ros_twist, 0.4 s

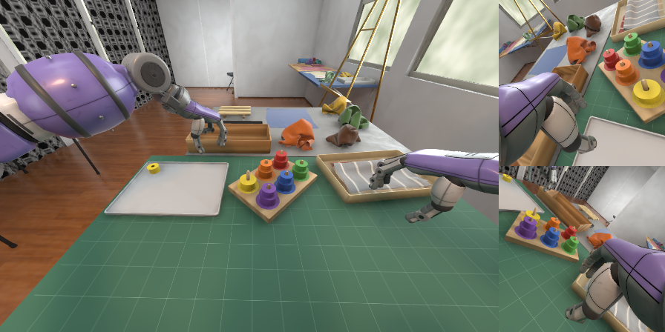R 433 -274 122, 16 7 -98, 92 36 18, 60, tips 15 9 125, 21 84 125, 4 84 125, -13 85 122. L 643 112 116, 0 0 -100, -69 72 0, 49, tips 15 -15 124, 24 -79 125, 6 -79 126, -10 -40 66. Base. Head 0 37. Camera 219 0 362, 80 0 -60, 0 -100 0

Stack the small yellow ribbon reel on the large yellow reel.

right_twist: {linear: {x: 0.000, y: 0.000, z: 0.000}, angular: {x: 0.00, y: 0.00, z: 0.00}}
right_gripper: {position: 0.060}
right_thumb: {thumb_x: 0.000, thumb_y: 0.000, thumb_z: 0.000}
right_index: {index_x: 0.000, index_y: 0.000, index_z: 0.000}
right_middle: {middle_x: 0.000, middle_y: 0.000, middle_z: 0.000}
right_ring: {ring_x: 0.000, ring_y: 0.000, ring_z: 0.000}
left_twist: {linear: {x: 0.017, y: 0.173, z: -0.011}, angular: {x: 0.00, y: 0.00, z: 0.00}}
left_gripper: {position: 0.049}
left_thumb: {thumb_x: 0.000, thumb_y: 0.000, thumb_z: 0.000}
left_index: {index_x: 0.000, index_y: 0.000, index_z: 0.000}
left_middle: {middle_x: 0.000, middle_y: 0.000, middle_z: 0.000}
left_ring: {ring_x: 0.000, ring_y: 0.000, ring_z: 0.000}
cmd_vel: {linear: {x: 0.000, y: 0.000}, angular: {z: 0.000}}
head: {pan: 0.00, tilt: 0.00}
